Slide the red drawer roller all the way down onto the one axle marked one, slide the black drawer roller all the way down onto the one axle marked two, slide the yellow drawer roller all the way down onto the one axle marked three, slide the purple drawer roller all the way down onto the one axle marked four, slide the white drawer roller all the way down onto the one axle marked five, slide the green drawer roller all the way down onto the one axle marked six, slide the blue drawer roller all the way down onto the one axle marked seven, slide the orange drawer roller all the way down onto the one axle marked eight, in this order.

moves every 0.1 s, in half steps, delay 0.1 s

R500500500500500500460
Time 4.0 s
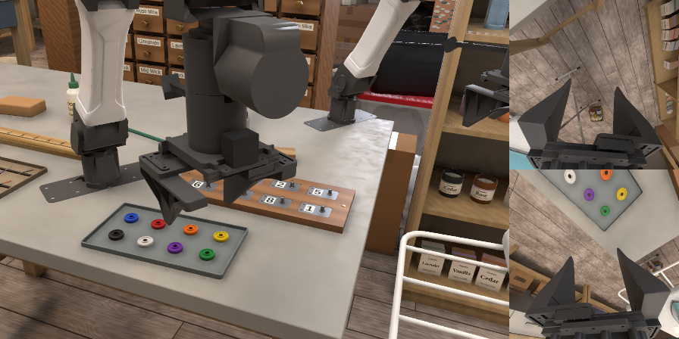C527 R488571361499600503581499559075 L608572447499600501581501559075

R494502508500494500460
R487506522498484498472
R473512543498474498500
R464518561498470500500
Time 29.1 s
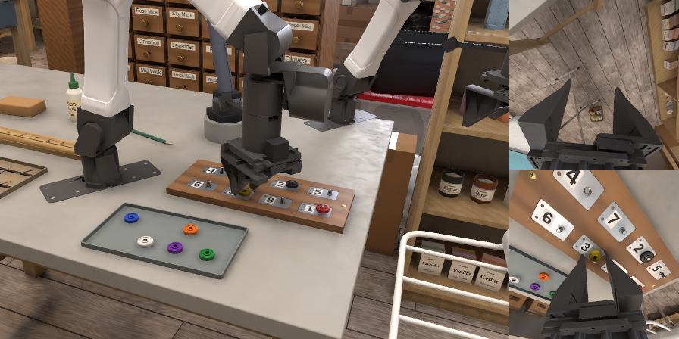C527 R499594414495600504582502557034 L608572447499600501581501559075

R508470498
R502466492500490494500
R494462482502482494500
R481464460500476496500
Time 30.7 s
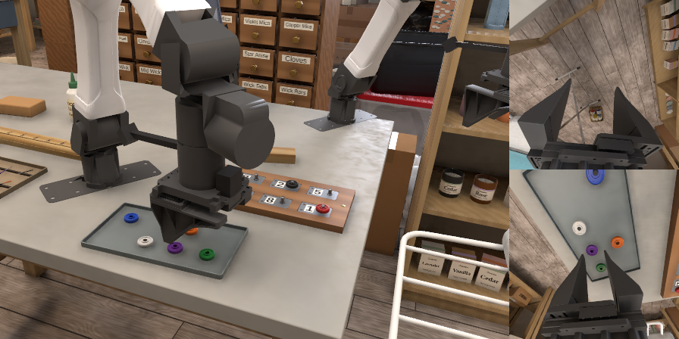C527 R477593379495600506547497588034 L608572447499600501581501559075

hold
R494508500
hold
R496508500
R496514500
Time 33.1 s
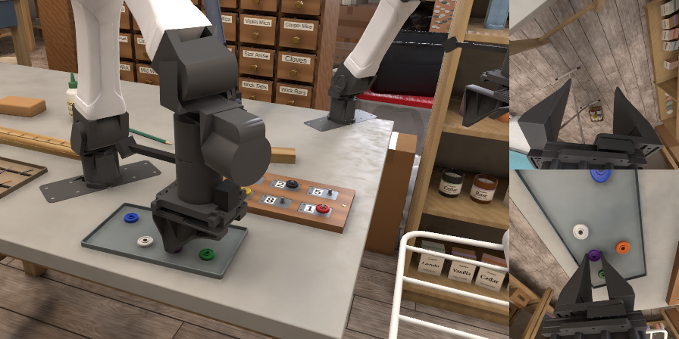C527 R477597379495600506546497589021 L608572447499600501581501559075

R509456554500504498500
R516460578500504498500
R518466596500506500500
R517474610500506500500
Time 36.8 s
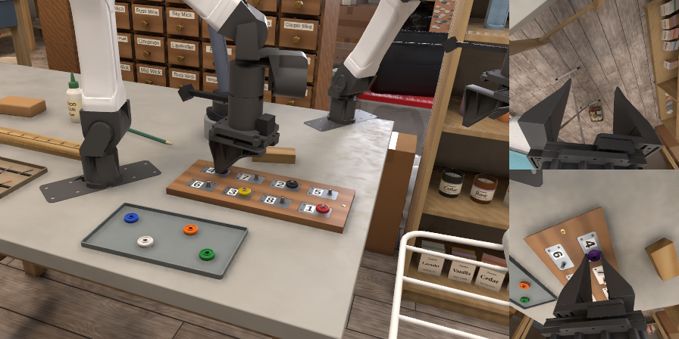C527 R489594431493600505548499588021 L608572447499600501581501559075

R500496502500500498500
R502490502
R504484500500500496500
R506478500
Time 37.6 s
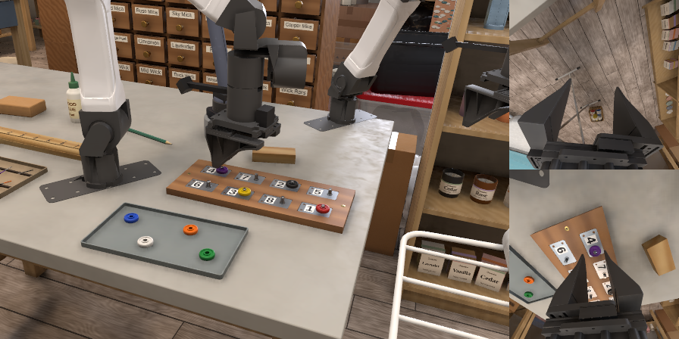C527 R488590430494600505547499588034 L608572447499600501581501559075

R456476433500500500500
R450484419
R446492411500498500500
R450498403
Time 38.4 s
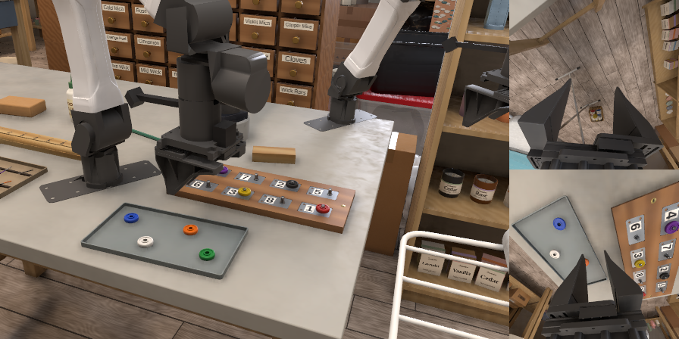C527 R474587399495600505548498588034 L608572447499600501581501559075

R459524399
R466530423500498500500
R473534449502498500500
R485530472
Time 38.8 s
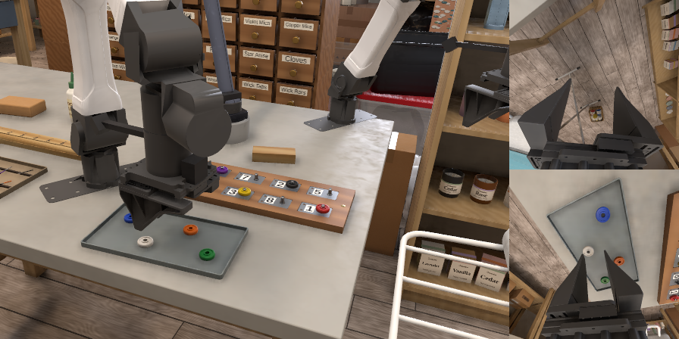C527 R466592383495600506547497588034 L608572447499600501581501559075

R494524486
R496518498
hold
hold
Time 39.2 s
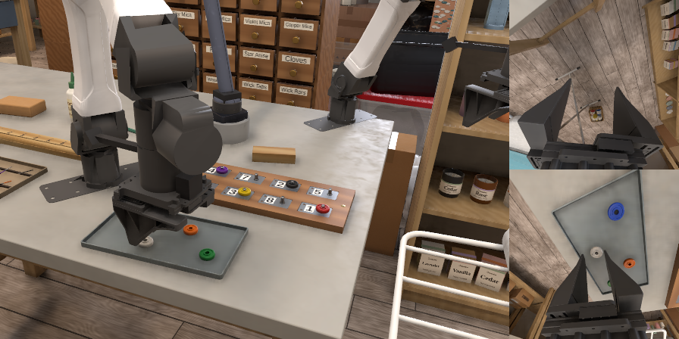C527 R466595381496600506547497588034 L608572447499600501581501559075

hold
R502514506
R506520510
R504520510
R502516506
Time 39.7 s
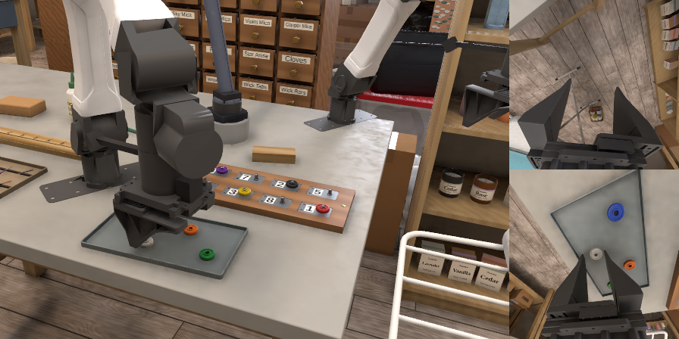C527 R466596381496600506547497588034 L608572447499600501581501559075

hold
hold
hold
R500504502500500500466
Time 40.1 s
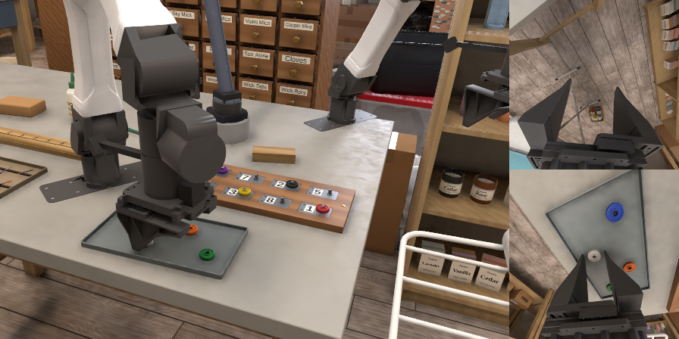C527 R467597381496600506546497589034 L608572447499600501581501559075

R502500498
hold
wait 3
R510482500498502498500
R522466503498506496500
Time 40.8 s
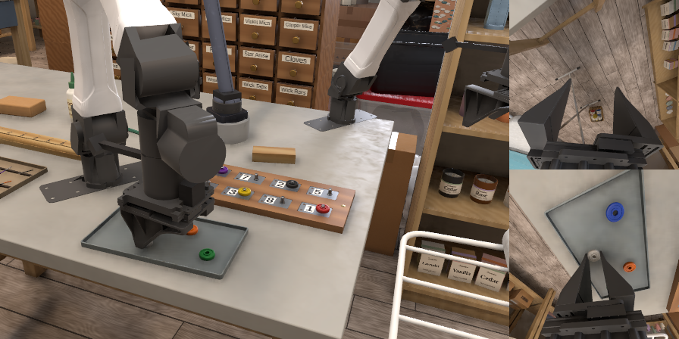C527 R467597381496600506546497588021 L608572447499600501581501559075

R542462513498510498500
R561466526500512500500
R585468544500512502500
R603474555500512502500
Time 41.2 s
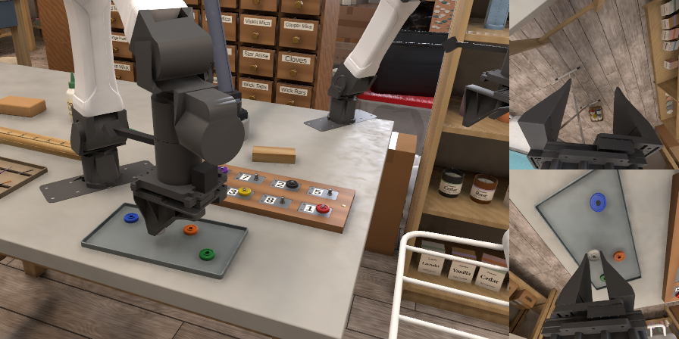C527 R473592384497600506551497586021 L608572447499600501581501559075

R614478561500512502500
R616482563502514502500
R618486563502514500500
R618492563500512500500
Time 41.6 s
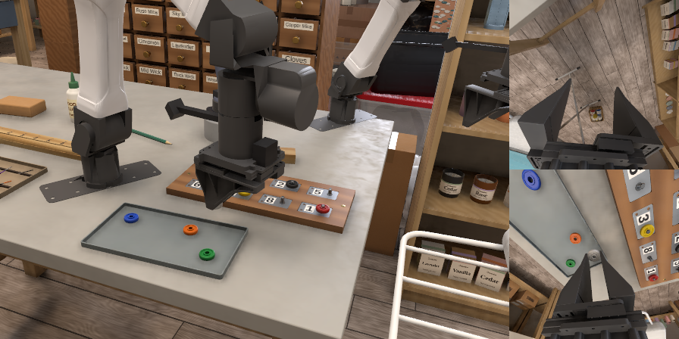C527 R492588394496600505558498582021 L608572447499600501581501559075

R616496563500512502500
R616498563500512502500
R614502561500512502500
R605506555500512502500
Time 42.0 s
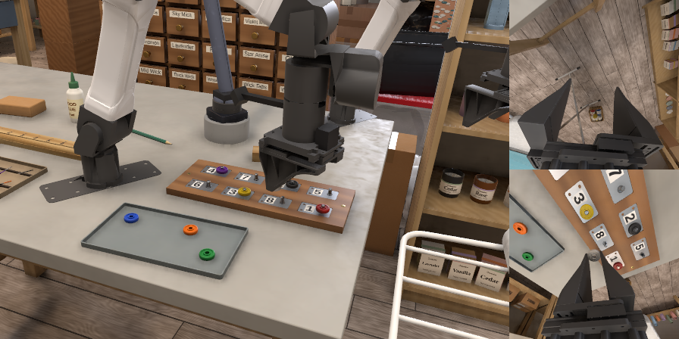C527 R514586405497600505564498577021 L608572447499600501581501559075

R591512548500512502500
R575516538498512502500
R559520527498512500500
R546524517496510498500
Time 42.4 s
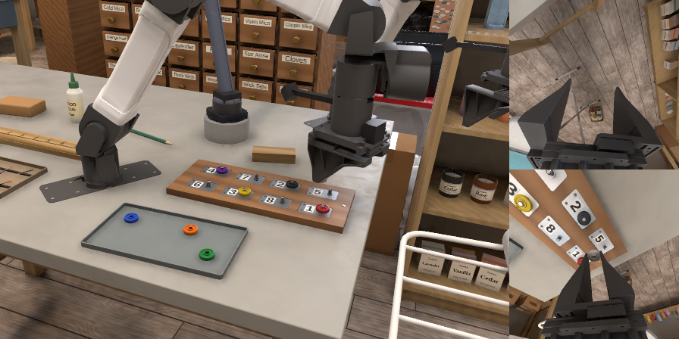C527 R532587413497600504570499572021 L608572447499600501581501559075

R520526511498506500500
R502526506500502504500
R496514500500500502500
R496506498
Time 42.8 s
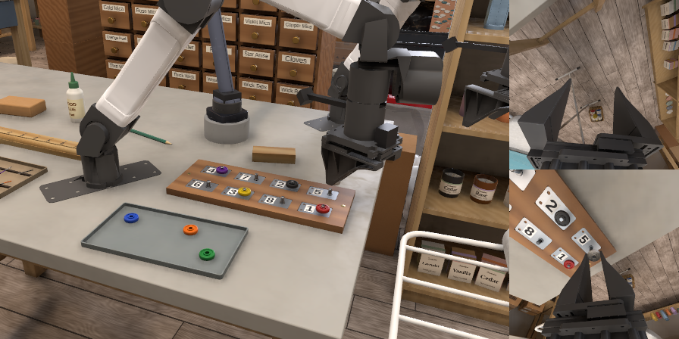C527 R537590415498600503573499569021 L608572447499600501581501559075

R496502498
hold
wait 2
R496510498500492502500
R494520498502484506500
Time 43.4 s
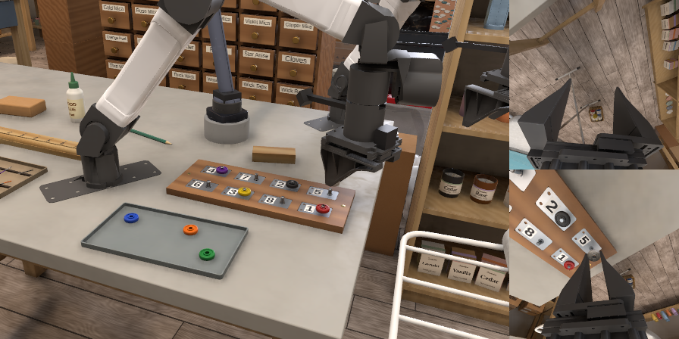C527 R536590415498600503573499569021 L608572447499600501581501559075

R494524496
R496524498502494508500
R498516500
R498516498
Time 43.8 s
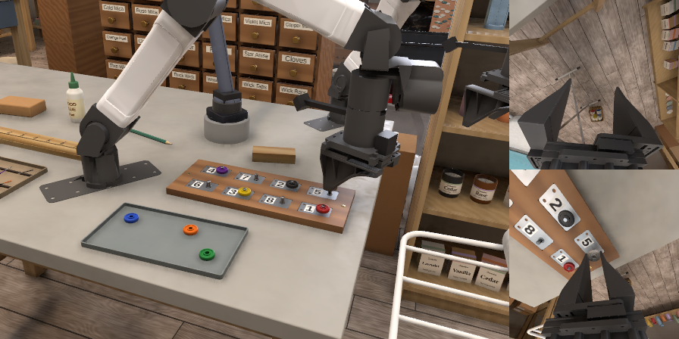C527 R536592415495600504568500573021 L608572447499600501581501559075

R500520502500500502500
R498526504500502504500
R498526500
R498524500500502502500
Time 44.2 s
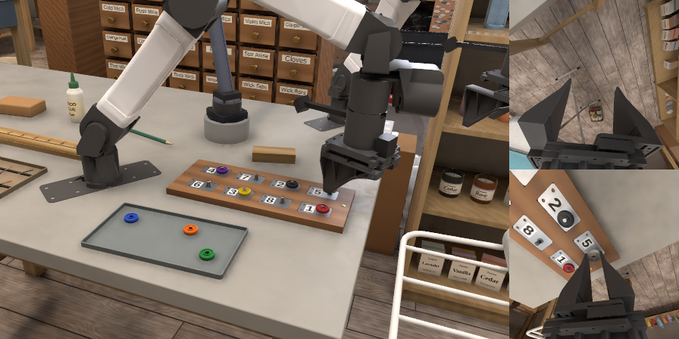C527 R536593415495600504568501573021 L608572447499600501581501559075

hold
hold
R500502500500500500513
R502492502
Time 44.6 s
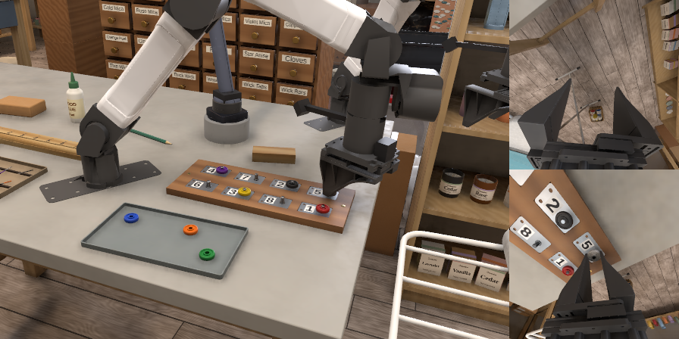C527 R536594415495600504569501573021 L608572447499600501581501559075

R504484502500500498500
R508478500500500494500
R510474502
R508466502
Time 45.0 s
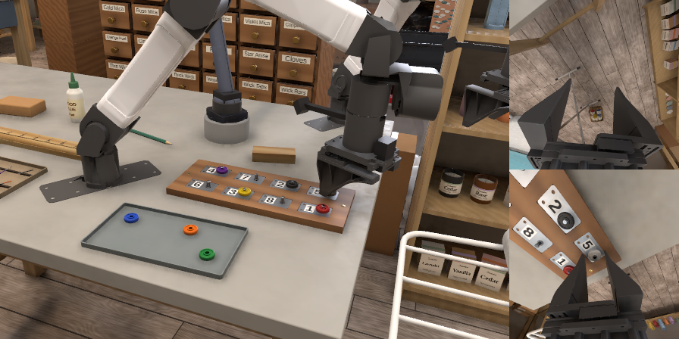C527 R535594415494600504569501573034 L608572447499600501581501559075

R494460492500496496500
R478458485502490496500
R457460467500488496500
R437466446500488494500
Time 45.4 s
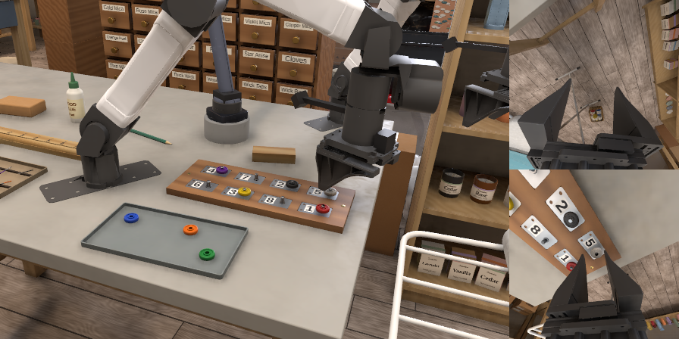C527 R534590414494600504567501575034 L608572447499600501581501559075

R418476428500488496500
R412486420500488498500
R410494420500488498500
R406496422500488498500
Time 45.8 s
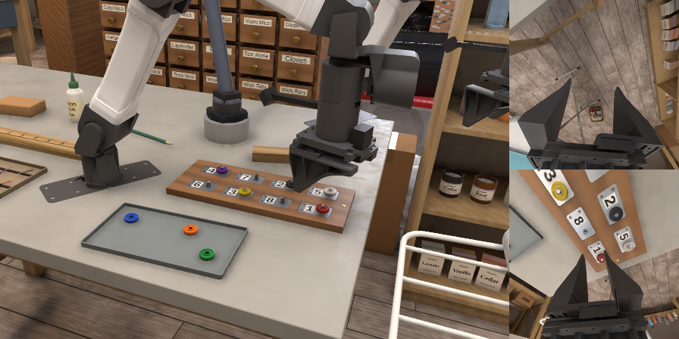C527 R521586402496600504561499579034 L608572447499600501581501559075

R406498422500488498500
R406502422498488498500
R406512420498486498500
R408522424500486500500
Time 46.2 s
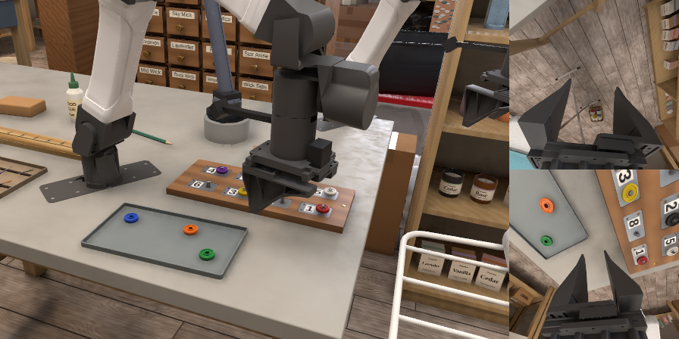C527 R504587388496600504555499584034 L608572447499600501581501559075

R422532440502488502500
R443538461504488502500
R465532479
R484524490
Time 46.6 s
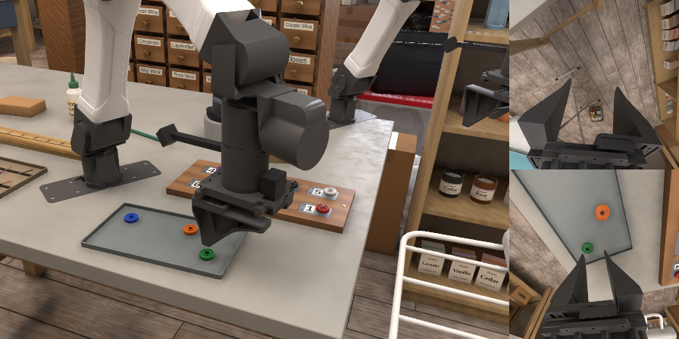C527 R490592376495600505548498588034 L608572447499600501581501559075

R494518496
hold
hold
hold
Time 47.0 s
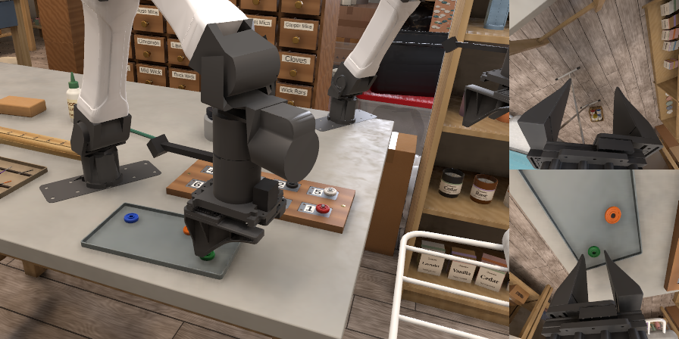C527 R488595375496600505547498588034 L608572447499600501581501559075

R496516504502498502500
R496522504
R496524504
R496520502502498502500
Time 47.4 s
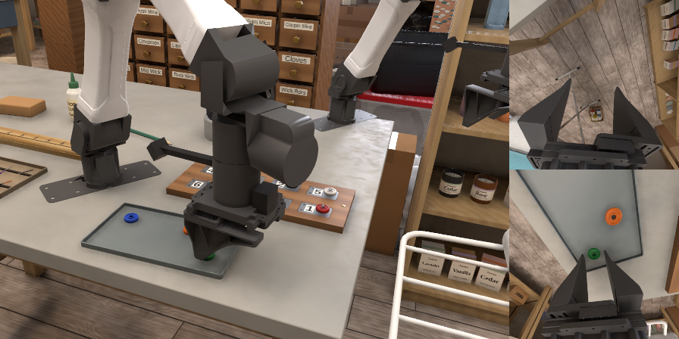C527 R488596375496600505547497588034 L608572447499600501581501559075

hold
hold
hold
R500504500500500500466
R502498500
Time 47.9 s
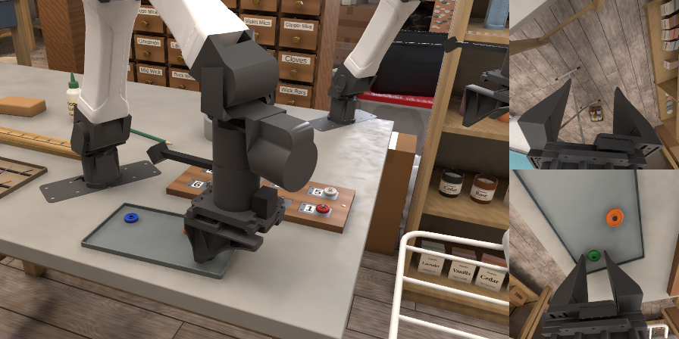C527 R488597375496600505546497589034 L608572447499600501581501559075

hold
R502498498
hold
hold
R504498498
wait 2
R506482500496504498500
R508466506494508498500
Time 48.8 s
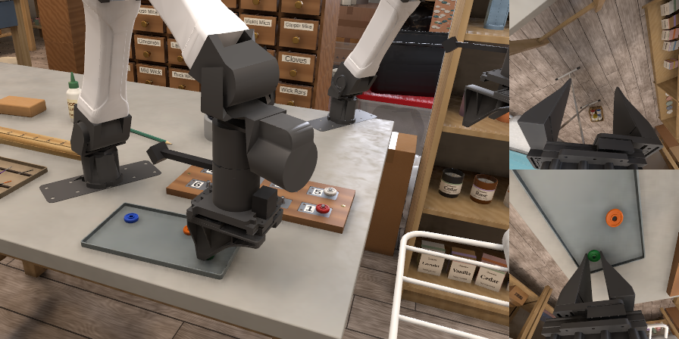C527 R488597375495600505546497589021 L608572447499600501581501559075

R501454526496514500500
R495450548496516500500
R492454574496518500500
R490462598498518500500
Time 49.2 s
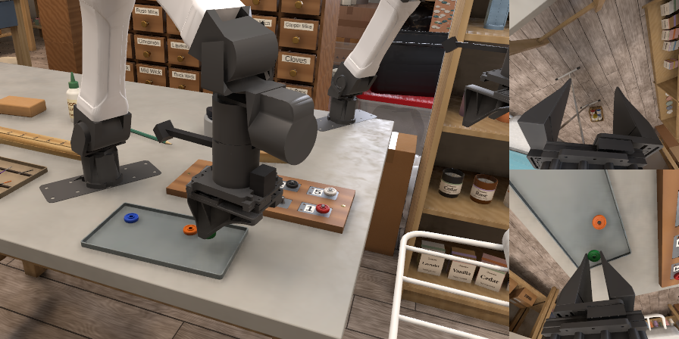C527 R488590381496600504554499584021 L608572447499600501581501559075

R487472614500520502500
R487478616500520500500
R489488608498520498500
R493498600496520496500
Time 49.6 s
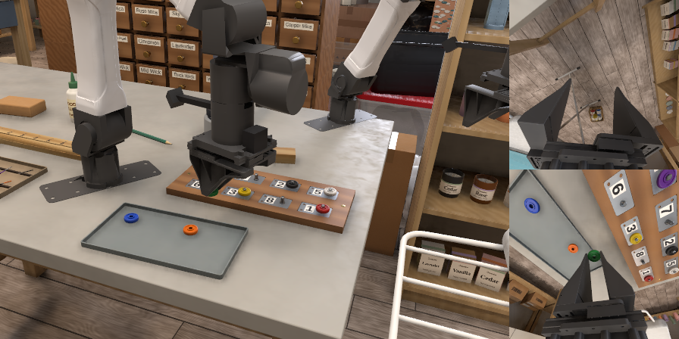C527 R487586401497600503564499577021 L608572447499600501581501559075

R492506584496520498500
R490512568496518500500
R491516548496516502500
R493518532496514502500
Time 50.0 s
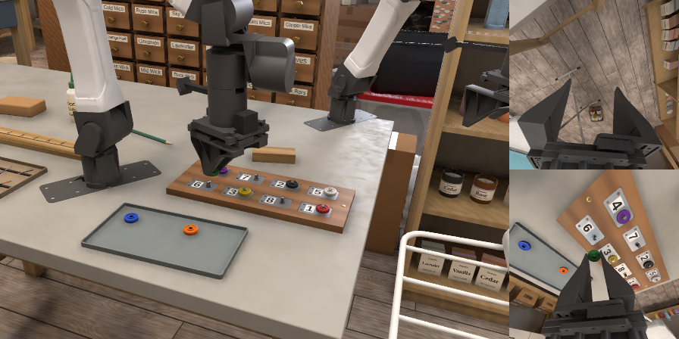C527 R486587416498600502572500569021 L608572447499600501581501559075

R496516516
R496512506
hold
R498504500500502500500
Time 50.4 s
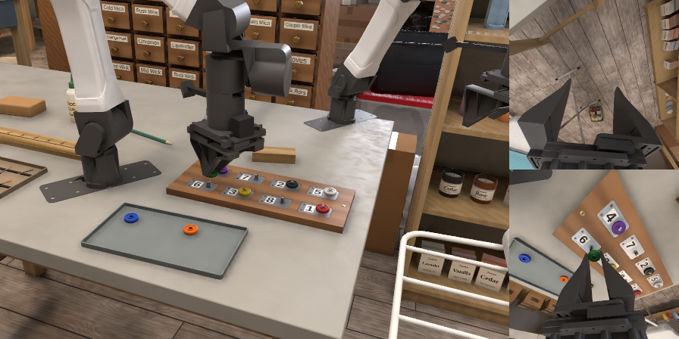C527 R485590419497600501576501565021 L608572447499600501581501559075

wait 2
R496504500500492504500
R494508498502486506500
R494510498504488508500
R496510500502494508500
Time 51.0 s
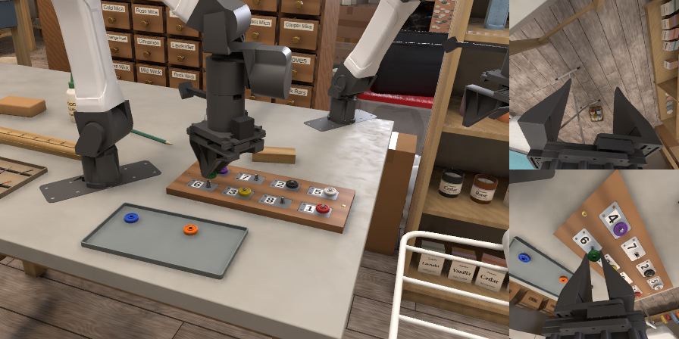C527 R485590419496600502573502568021 L608572447499600501581501559075

R498510500502498506500
R498510500502500506500
R498510500502498506500
R496512500502500506500
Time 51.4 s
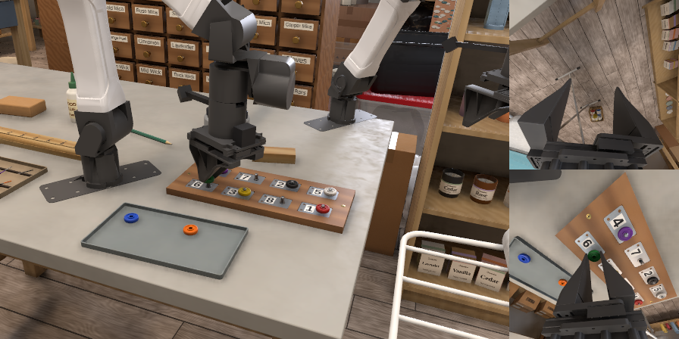C527 R484592419492600503572504570021 L608572447499600501581501559075

R496516502
R498516502500500500500
R496516500
R494514500
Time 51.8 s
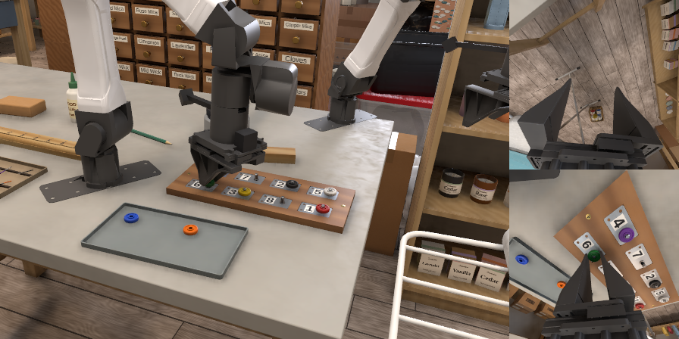C527 R484594419490599503571505570021 L608572447499600501581501559075

hold
R494510502
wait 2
R498502502500500500513
R502494500500500498500
R504490498
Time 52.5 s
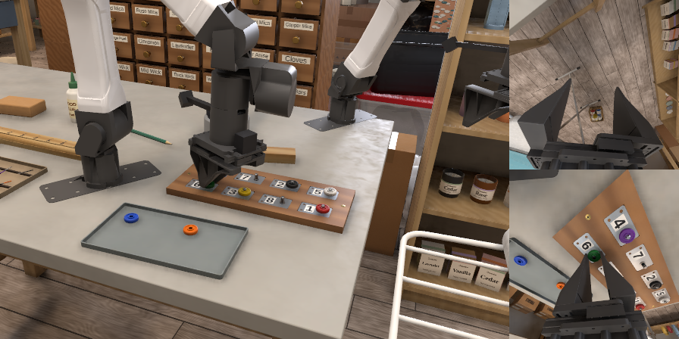C527 R484594419491600503571505570032 L608572447499600501581501559075

R506484498498500496500
R510478498
R508472496498498494500
R500468492500492494500
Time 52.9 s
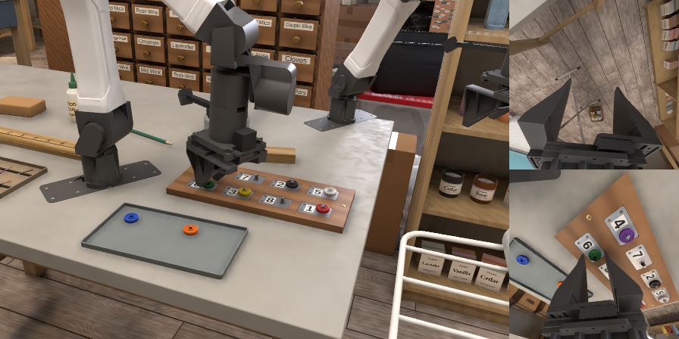C527 R484593419490599503571505570034 L608572447499600501581501559075

R486464484502486494500
R461468469504482496500
R441476455504482498500
R425488444502482498500
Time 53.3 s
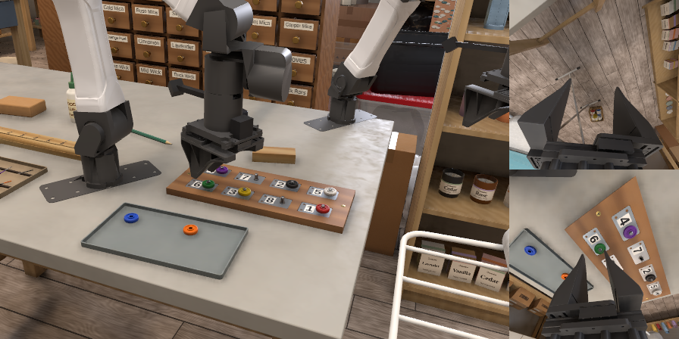C527 R481588416492600503566503575034 L608572447499600501581501559075

R410498438502480498500
R408512434502480498500
R416524436504480498500
R435536454506480498500
